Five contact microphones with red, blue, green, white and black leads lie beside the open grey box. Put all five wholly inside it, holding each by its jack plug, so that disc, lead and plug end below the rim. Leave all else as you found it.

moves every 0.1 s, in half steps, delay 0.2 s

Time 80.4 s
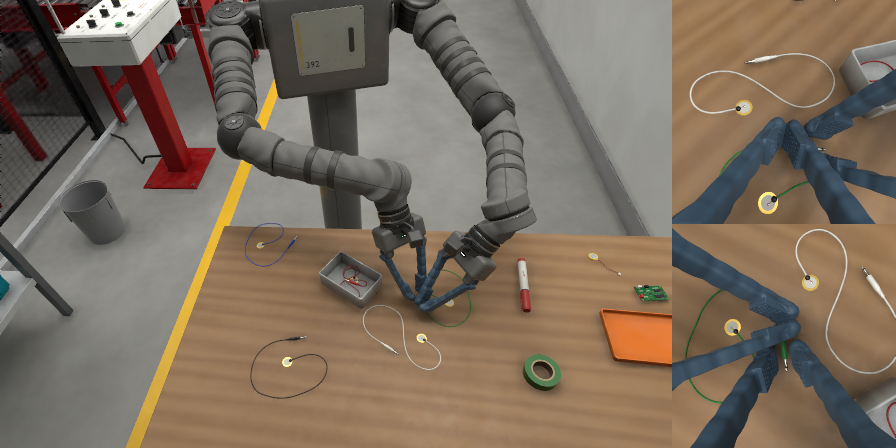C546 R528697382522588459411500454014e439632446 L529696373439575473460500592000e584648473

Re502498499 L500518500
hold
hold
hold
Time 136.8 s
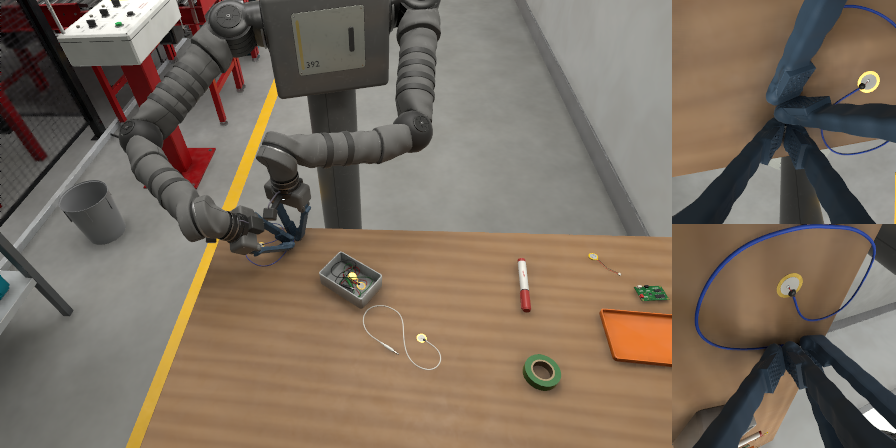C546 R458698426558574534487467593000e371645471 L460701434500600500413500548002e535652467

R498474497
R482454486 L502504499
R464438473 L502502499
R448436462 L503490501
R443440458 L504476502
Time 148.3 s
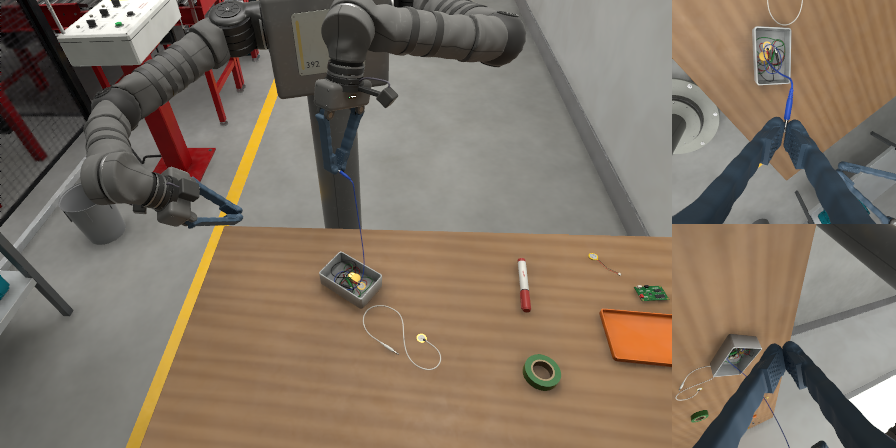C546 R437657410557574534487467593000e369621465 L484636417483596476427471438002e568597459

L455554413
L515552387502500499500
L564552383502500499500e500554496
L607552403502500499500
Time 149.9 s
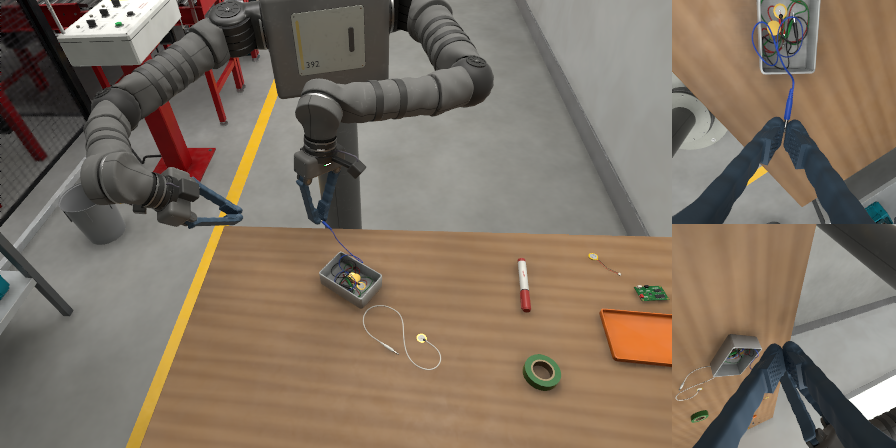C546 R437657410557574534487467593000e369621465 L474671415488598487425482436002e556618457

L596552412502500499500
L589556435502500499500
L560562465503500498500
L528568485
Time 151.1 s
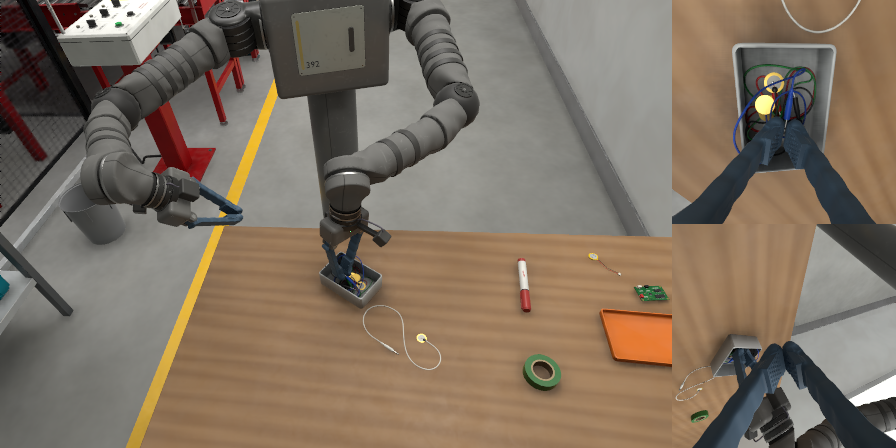C546 R437657410557574534487467593000e369621465 L488696398490599491425486436002e557632459

hold
hold
hold
hold
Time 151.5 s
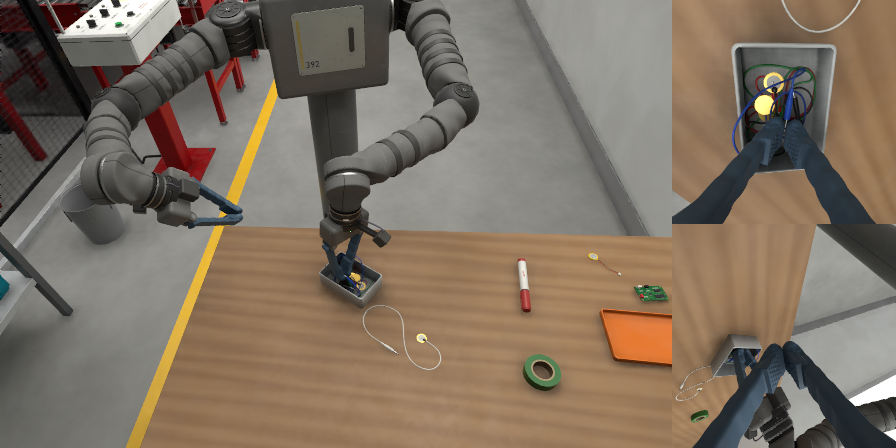C546 R437657410557574534487467593000e369621465 L488696398490599491425486436002e557632459

R502500499 L500500500500500500510
R514498489493498500500 L500500500500500500508
R532498475486494500500 L500498500
R562494452468486498500 L500496500
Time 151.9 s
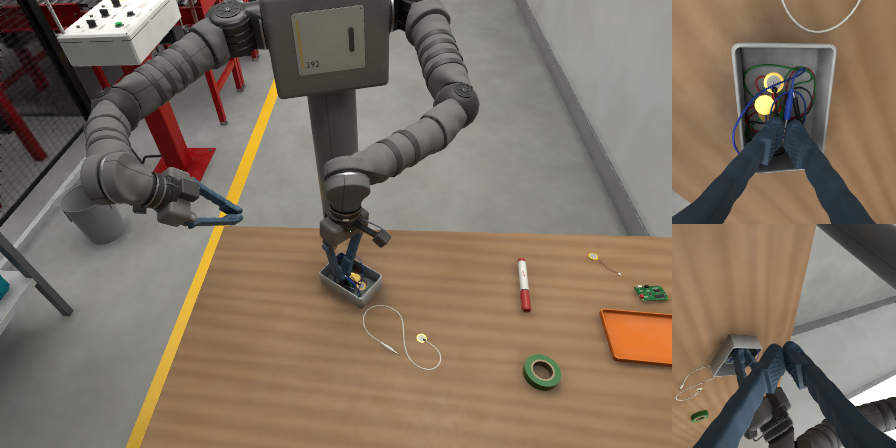C546 R437657410557574534487467593000e369621464 L488696398490599491425486436002e557632459

R589494431455478500500 L500494500
R611492414443472500500 L500486500
R623494407440468502500 L503476501
R629494401437468504500 L503456501
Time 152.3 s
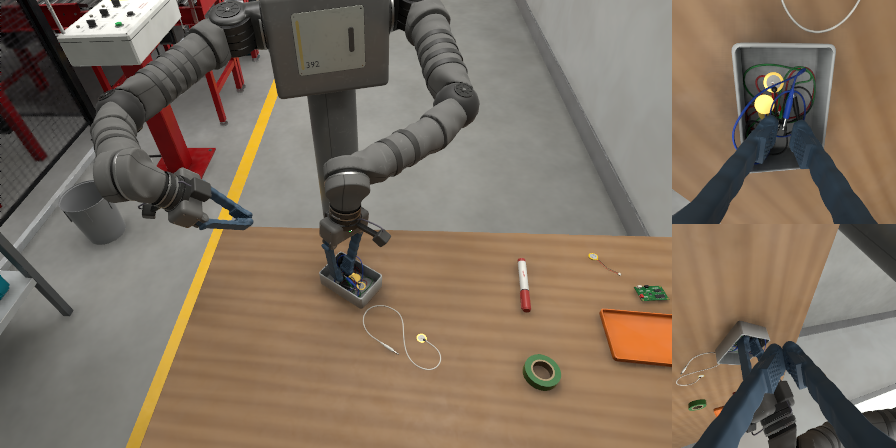C546 R447656402555579526479483596000e377621458 L488695398490599491425486436014e557631459

R630494398435466505500 L504436502
R630496398434466508500 L502414503
R630498398435464510500 L502402503
R629508401437466513500 L505414504e508456495
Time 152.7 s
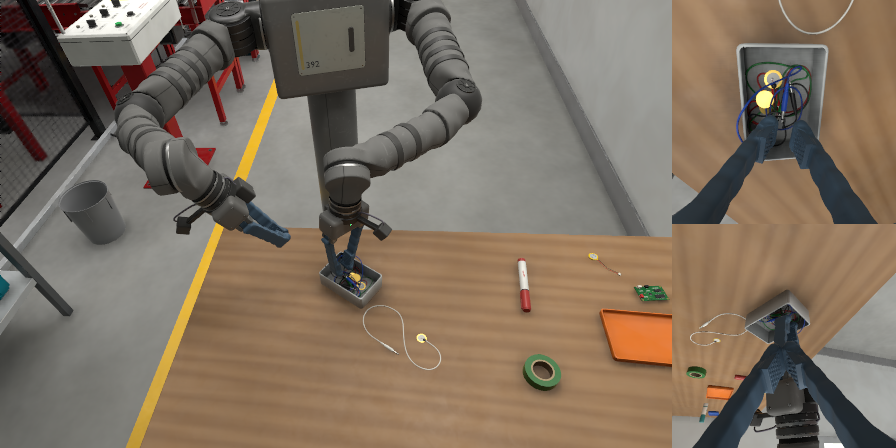C546 R466656389551585510463511592000e389619451 L488690398490599491425486435014e558628459

R626522400438466515500 L511436507
R617550408444470516500 L519456512
R605578418450472515500 L528468515
R585610435461480513500 L535476518
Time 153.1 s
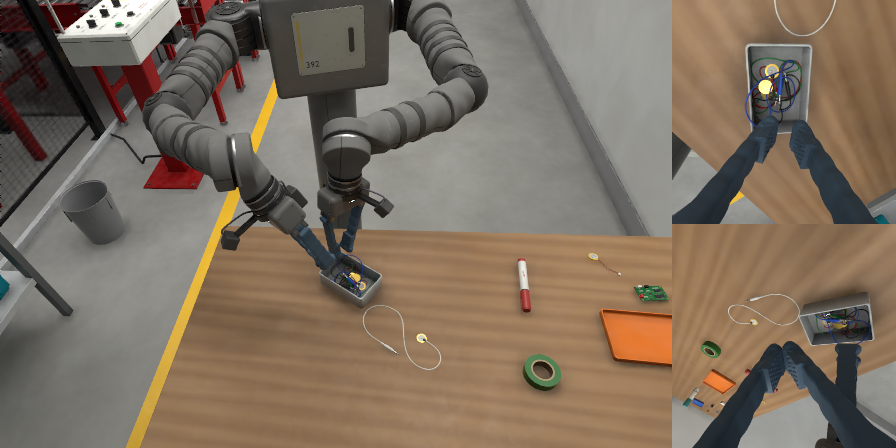C546 R489657371545588488442540571000e412617444 L490675399489599491425486436014e561620458

R563630449470486509500 L539484521
R543638464481492507500 L535500518
R529628475486494504500 L526512515
R518602484490496504500 L517518508
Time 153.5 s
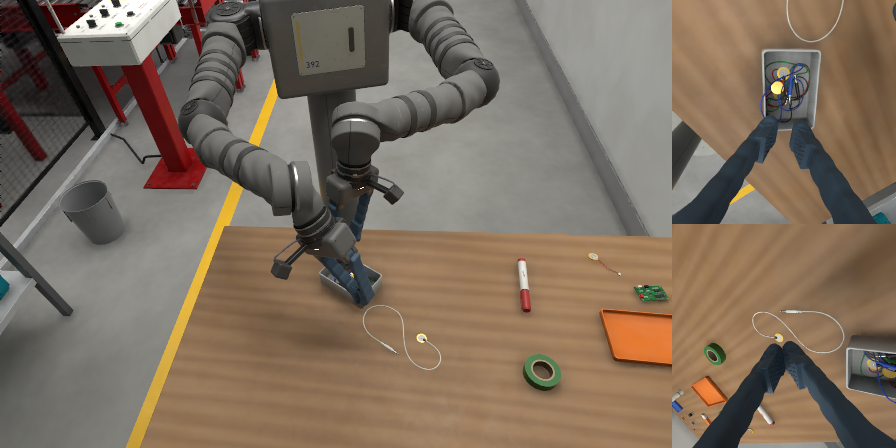C546 R503674360542587475432549554000e426625444 L495671402489599491425486436014e568618459

R511576491 L510516505
R504564495 L504510502
R503564498
R499558498 L500502500
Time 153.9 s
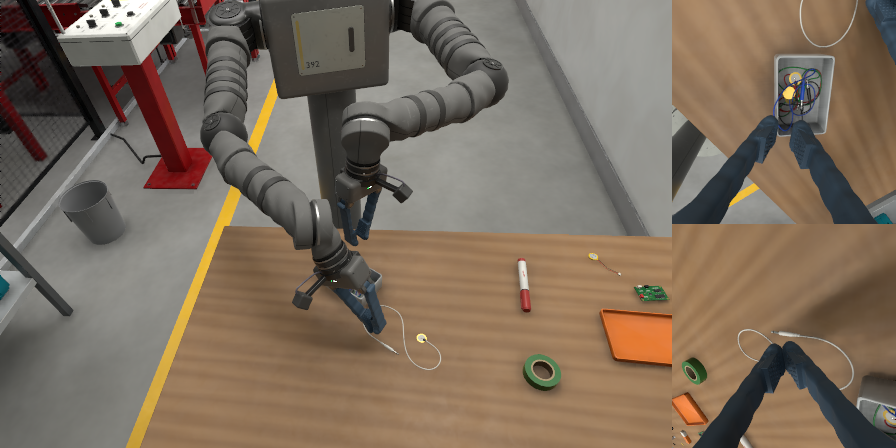C546 R506690358541587472429550550000e432631445 L498673403489599491425486436014e571620460

R497546499
R483526503
R465514508e455522504
R443506514e426524506
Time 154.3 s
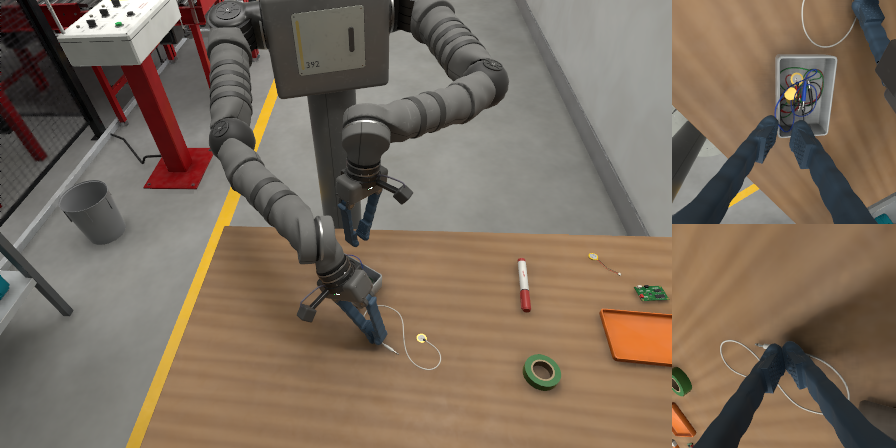C546 R506698358541587471429550550000e434635446 L498673403490599491425486436014e570620460

R428502521
R420502524
R418502527
R417502530
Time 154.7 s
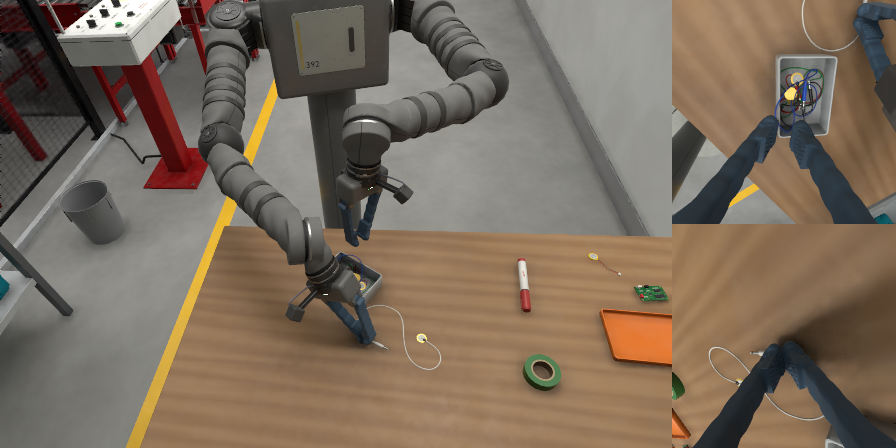C546 R498700360541586470429550550000e421639447 L498673403489599491425486436014e571620460

R419502532
R421502535
R423502536
R432502535
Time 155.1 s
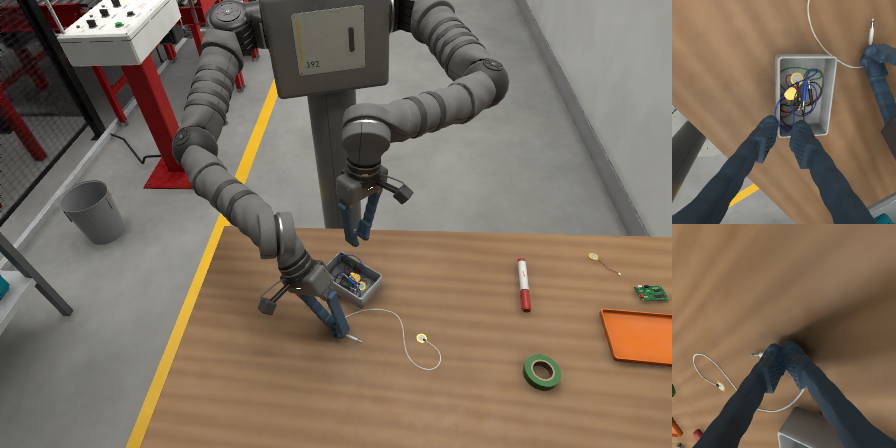C546 R485700364541586470430550550000e405640451 L498673403489599491425486436014e571620460

R444500530
R463490521
R481476512
R495448503
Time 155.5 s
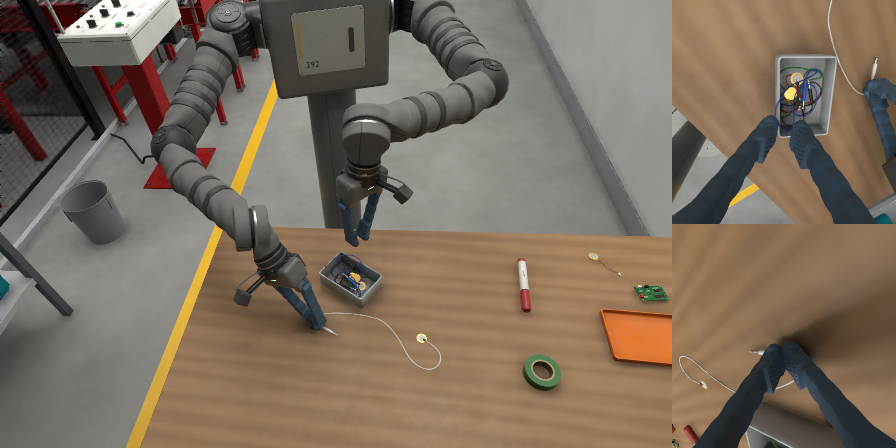C546 R474700370541586470430550550000e394641455 L498673403489599491425486436014e571620460

R500428500
R500438500
hold
hold
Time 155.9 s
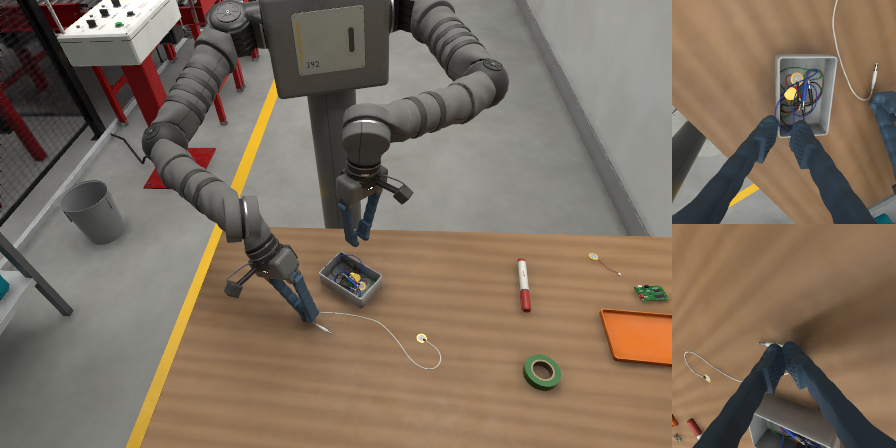C546 R473691371541586471430550550000e392637454 L498673403489599491425486436014e571620460

hold
hold
L501498502499510498486
L502498503498524497500
L503496508495548496500
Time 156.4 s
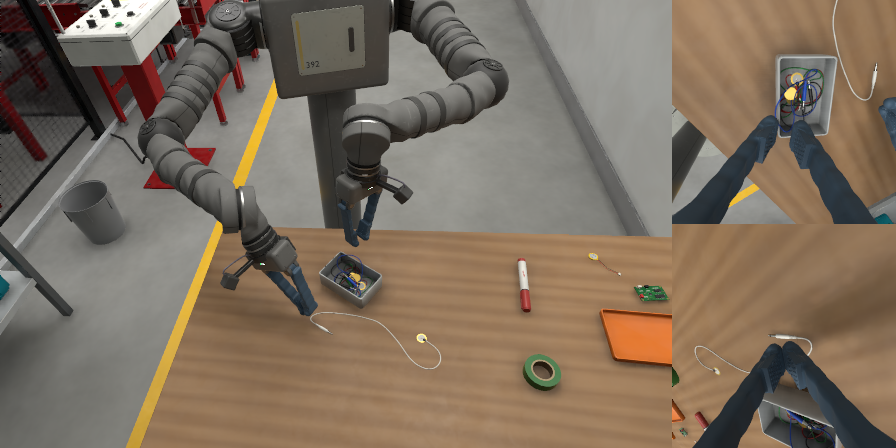C546 R472689371541587471429550550000e392636454 L498673403490599491425486436014e571620460

L504494510493568493500
L505492511492584491500
L506492513493594488500e498520501
R500500500 L506494513493598488500e497524502
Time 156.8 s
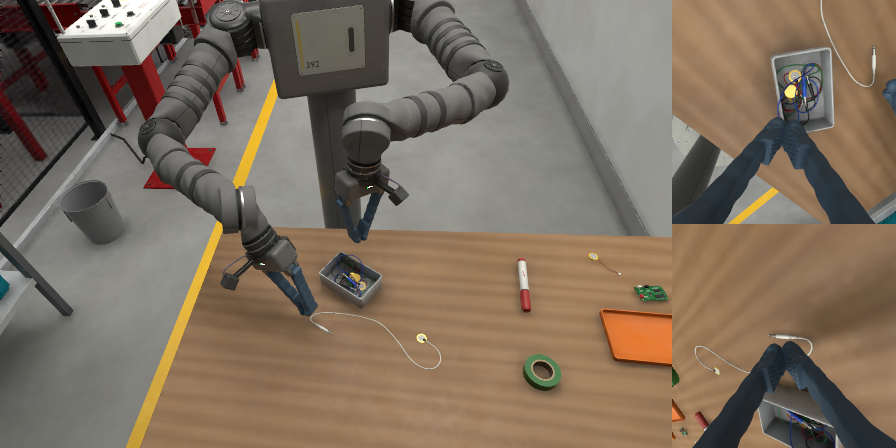C546 R472689371541587471429550550000e392636454 L499673404490599491410487459000e571621460

L506494513493598488500e497524502
L506498513493598488500e498524504
L506506513493596488500
L506530513494588490500
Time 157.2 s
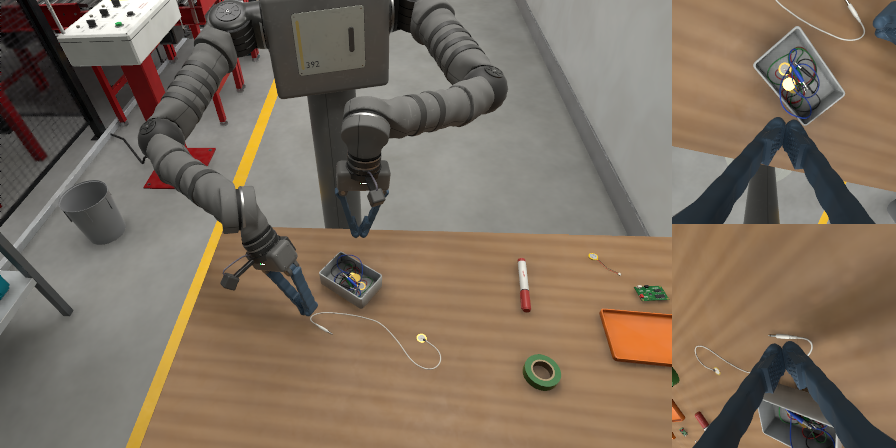C546 R472689371541587471429550550000e392636454 L499671406491599492400492505000e571624460

L505550511495574492500
L503558508497552495500
L502554503498530497500
L501558502499514498500
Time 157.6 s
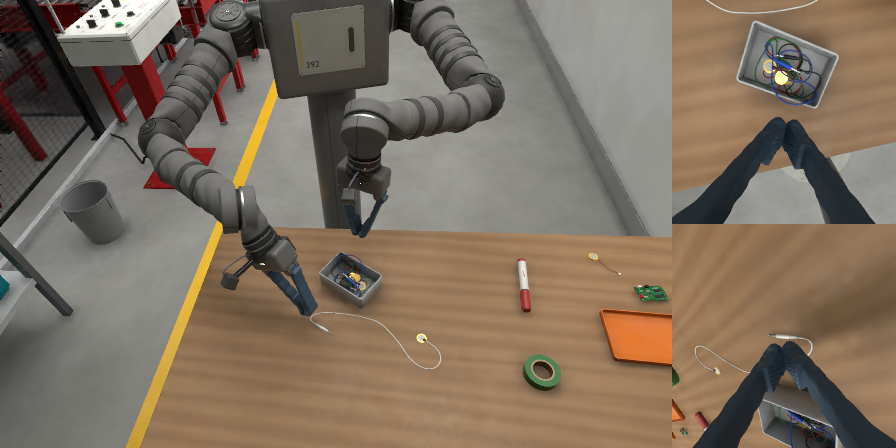C546 R472689371541587471429550550000e392636454 L500675408493599492416498554000e571630461

L501562502
L501558502e494544513
L499546498
L492526491
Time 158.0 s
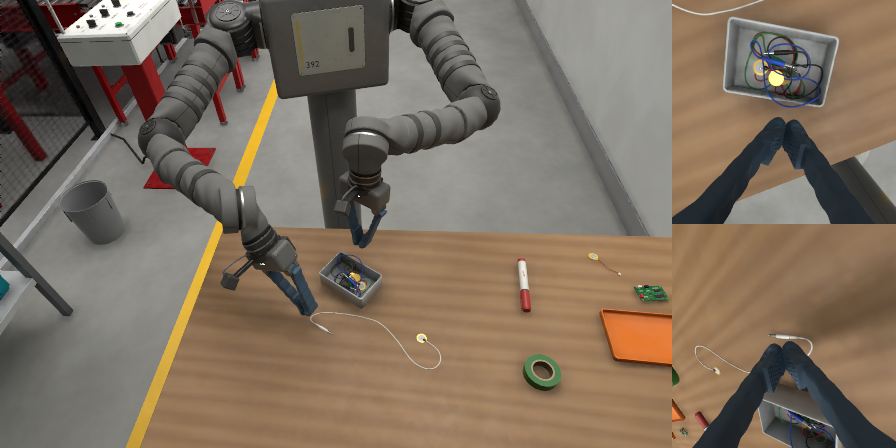C546 R472689371541587471429550550000e392636454 L501686409493599492424500565000e570639464

L484512482
L475502471
L469500465
L466500460
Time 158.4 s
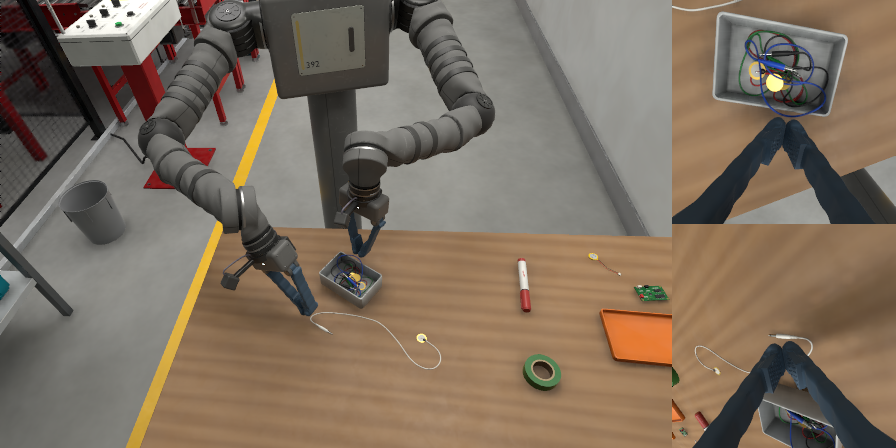C546 R472689371541587471429550550000e392636454 L499690407493599492424500565000e567641464

L465502458
L466506460
L467512462
L473518468
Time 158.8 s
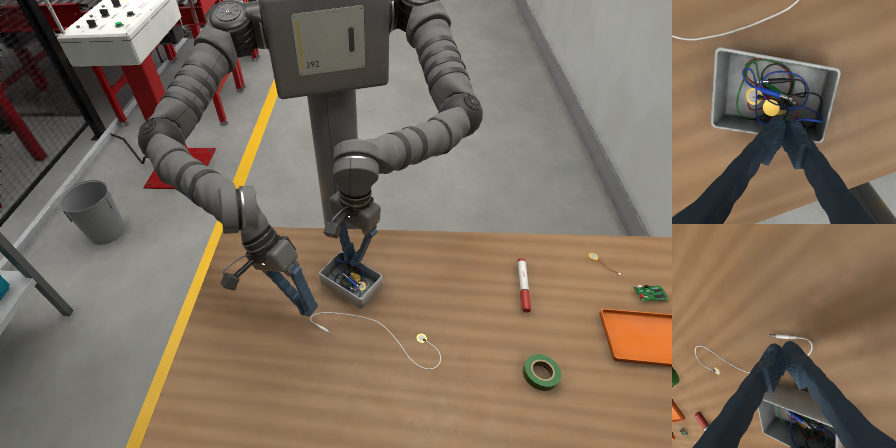C546 R472689371541587471429550550000e392636454 L494691401493599492424500565000e557639462

L479518473
L486504485
L493482493
L496450498
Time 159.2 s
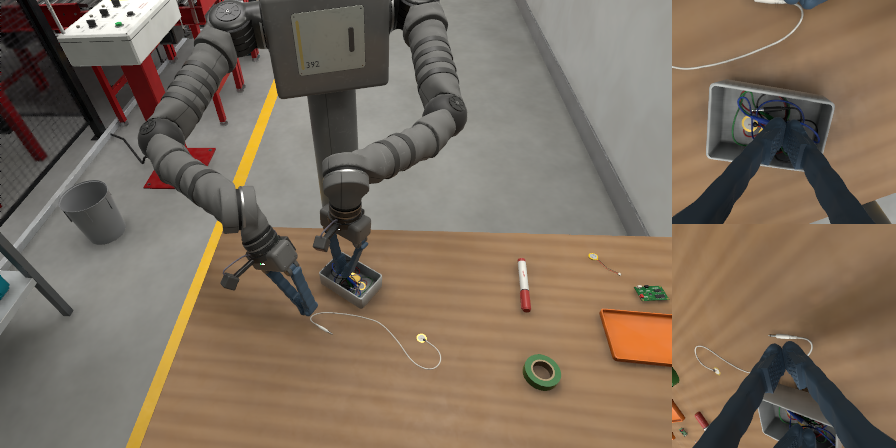C546 R472689371541587471429550550000e392636454 L489693396493599493424500565000e550639461

L499428498
L502438499
hold
hold
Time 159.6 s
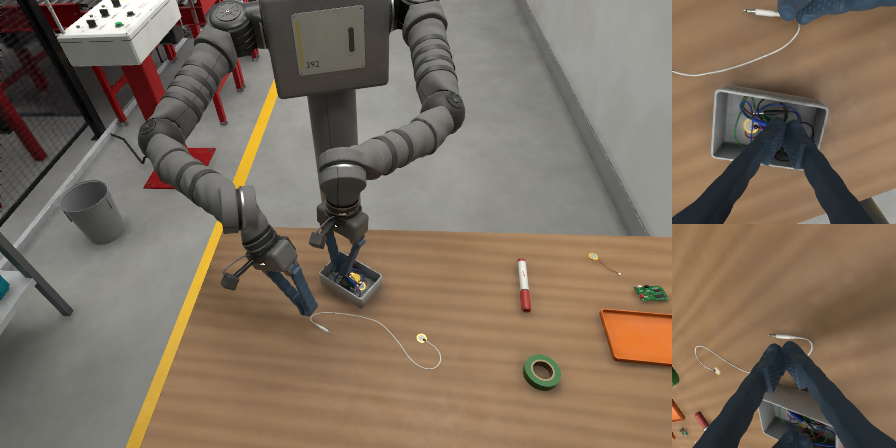C546 R472689371541587471429550550000e392636454 L489687395493599492424500565000e551635460

hold
hold
R503490498496492505514 L496496493496492500500
R507478493492480510500 L490494485489484502500
